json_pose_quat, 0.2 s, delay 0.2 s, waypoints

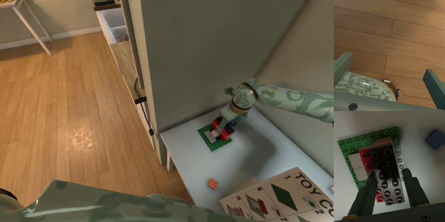R 488 -210 839, 0 0 -100, 57 -82 0, 40. L -59 315 513, -20 30 -93, 84 55 0, 110. Base. Camera 139 12 1361, 58 10 -81, 16 -99 0
{"right": {"position": [0.488, -0.210, 0.839], "rotation": [0.002, 0.955, 0.297, -0.003], "gripper": 0.040}, "left": {"position": [-0.059, 0.315, 0.513], "rotation": [0.163, -0.467, -0.864, -0.088], "gripper": 0.110}, "base": [0.000, 0.000, 0.000]}

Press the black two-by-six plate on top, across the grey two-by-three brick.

{"right": {"gripper": 0.039}, "base": [0.000, 0.000, 0.001]}
